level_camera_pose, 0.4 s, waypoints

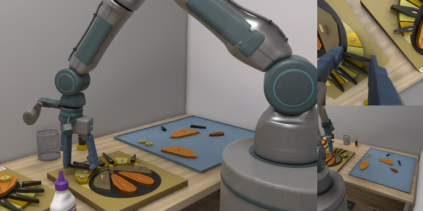R -261 414 984, -10 99 2, -98 -11 18, 67. Base. Camera 472, 0 24 97, 100 0 0
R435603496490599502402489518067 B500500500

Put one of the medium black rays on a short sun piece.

R434604496489599502403489520059
